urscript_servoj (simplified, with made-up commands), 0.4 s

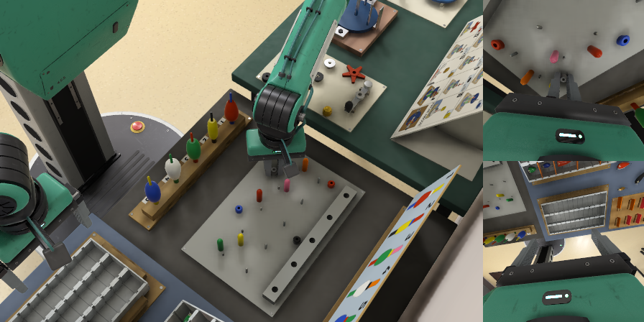R joints 113 69 -89 119 -71 106 -127, 452 -344 1063, 0 0 -100, 0 -100 0, 110. L joints 84 32 -101 107 81 -78 29, 525 95 772, 0 0 -100, -74 -67 0, 14. Torso joints 542. Base. Camera 858 -423 1797, -33 41 -85, 79 61 -2
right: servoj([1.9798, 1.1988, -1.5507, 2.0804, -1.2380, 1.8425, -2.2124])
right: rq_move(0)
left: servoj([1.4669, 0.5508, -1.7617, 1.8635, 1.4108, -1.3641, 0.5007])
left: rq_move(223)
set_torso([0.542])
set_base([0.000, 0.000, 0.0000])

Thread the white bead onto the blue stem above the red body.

right: servoj([1.9802, 1.1991, -1.5505, 2.0813, -1.2378, 1.8426, -2.2117])
left: servoj([1.5024, 0.5748, -1.7277, 1.9217, 1.4485, -1.4111, 0.6079])
left: rq_move(255)
set_base([0.000, 0.000, 0.0001])
